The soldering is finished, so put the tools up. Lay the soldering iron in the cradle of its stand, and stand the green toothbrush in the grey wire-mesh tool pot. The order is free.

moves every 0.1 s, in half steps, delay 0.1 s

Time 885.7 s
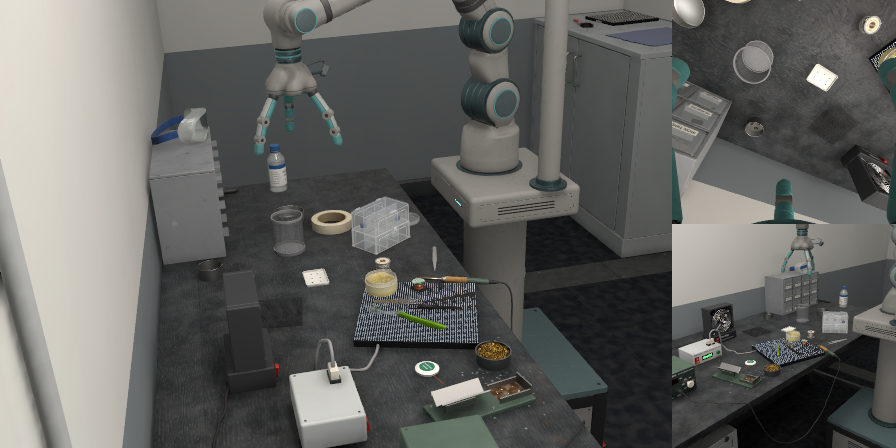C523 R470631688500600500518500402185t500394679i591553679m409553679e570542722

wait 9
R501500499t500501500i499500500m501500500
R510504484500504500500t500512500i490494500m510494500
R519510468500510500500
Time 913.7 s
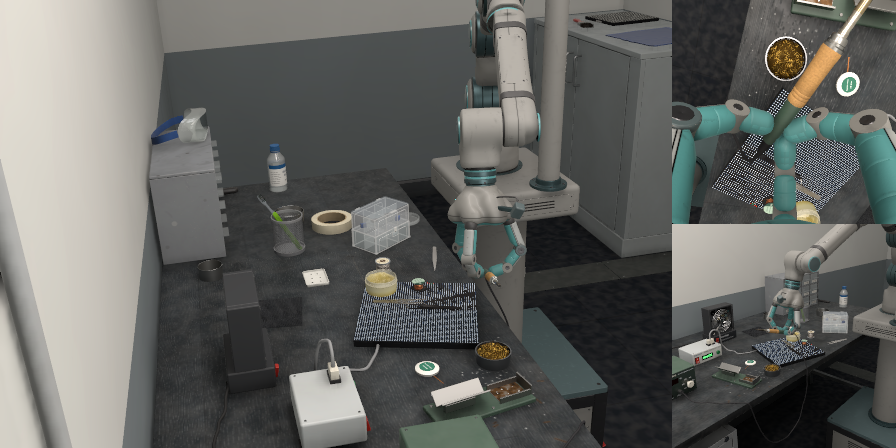C523 R561673575498596473401495488009t500479661i506506660m489507659e588556685

R483500431489430526500
R480500431494430527500
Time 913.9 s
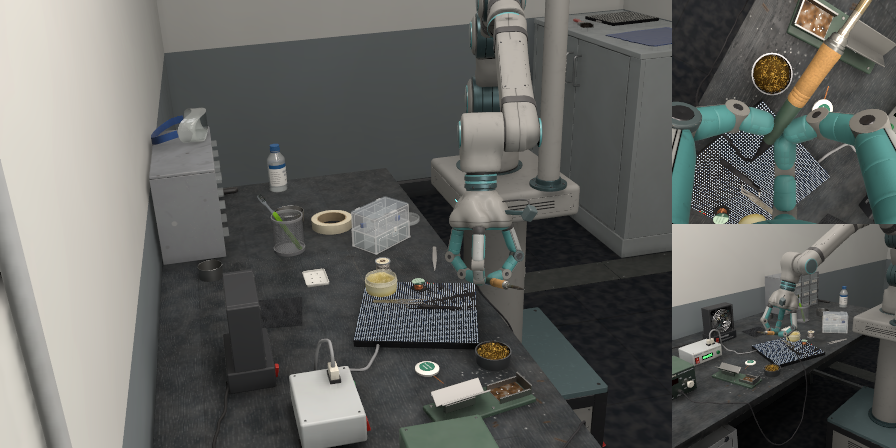C523 R559673567497595468409484463009t500479661i506506660m489507659e588559681

R479502433495430528500
R476504433498430528500
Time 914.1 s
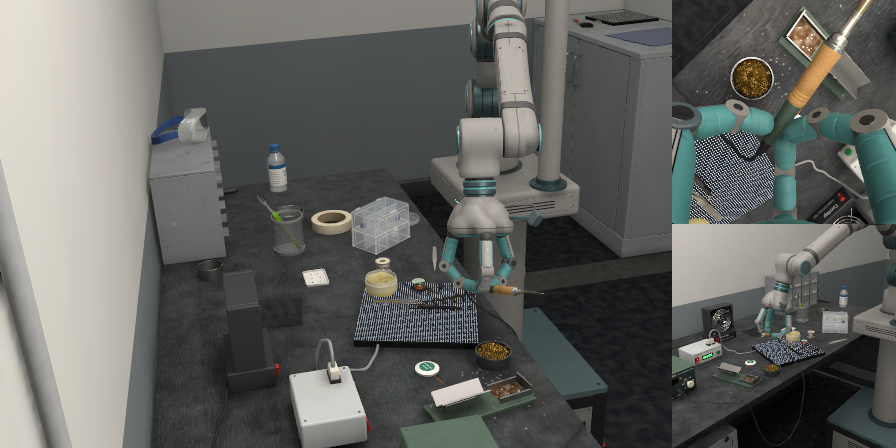C523 R557673559496594465424475440009t500479661i506506660m489507659e587563676

R474506431501432528500
R473506433501432528500
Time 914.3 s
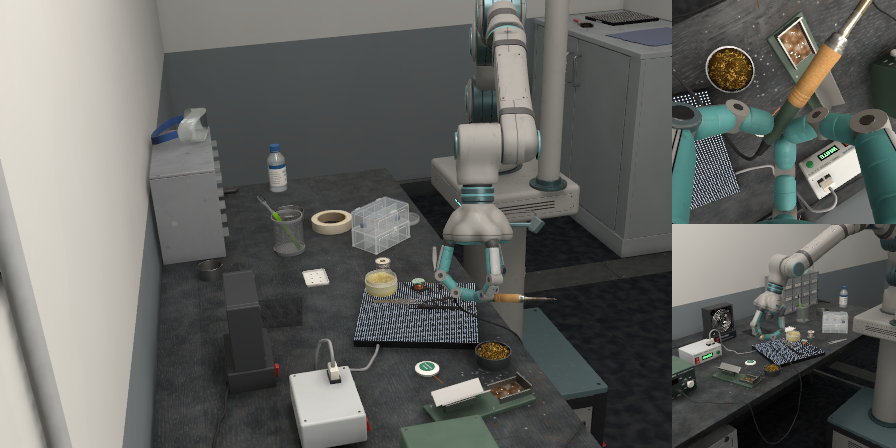C523 R554674552495593464445468423009t500479661i506506660m489507659e585568670

R469506434502430527500
R467508436502430527500
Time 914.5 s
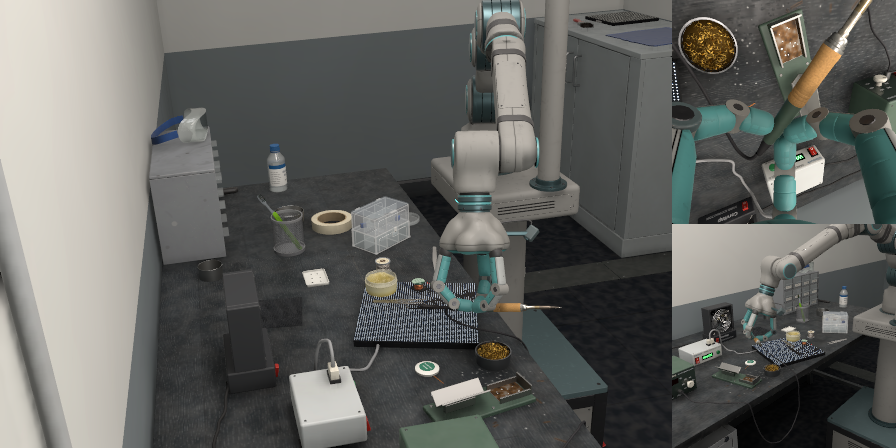C523 R551675544495593464471464411009t500479661i506506660m489507658e584574665

R467512436502430527500
R466512440502434527500
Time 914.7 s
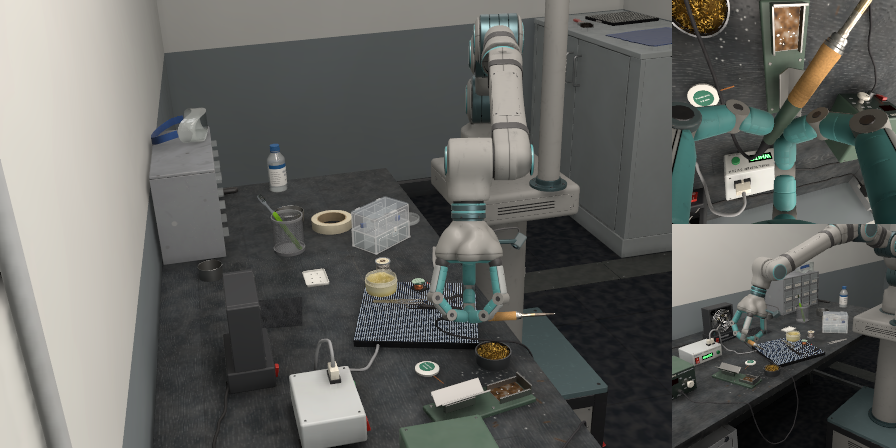C523 R548676537496593464499464407009t500479661i506506660m489507658e582582659

R463512443501440525500
R468508450500452520500
